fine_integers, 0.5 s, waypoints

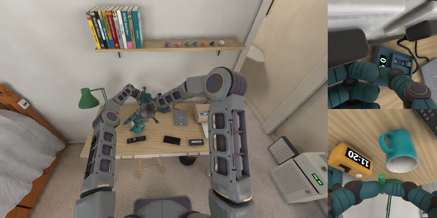R 784 168 151, 39 47 -80, -79 62 -2, 5, tips 0 -19 208, 37 125 232, 0 14 210, -37 125 232. L 1020 38 53, 24 -59 -77, -28 -80 53, 0, tips 0 0 232, 37 -18 173, 0 -18 174, -37 -18 173. Camera 58 -3 987, 69 -3 -72, -5 -100 0
78356,16841,15125,-11100,22696,3495,524,0,-1925,20841,3685,12481,23186,0,1429,21048,-3685,12488,23190,101964,3789,5326,24859,-2608,4276,0,0,-27,23247,3685,-1776,17323,0,-1831,17353,-3685,-1775,17323

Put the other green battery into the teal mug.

74961,20352,13970,-10832,22295,3968,0,0,-1525,20641,3685,12381,23186,0,879,20749,-3685,12443,23186,101872,3733,4787,24940,-2621,4258,0,0,-220,23055,3685,-1784,17353,0,-1821,17363,-3685,-1784,17353
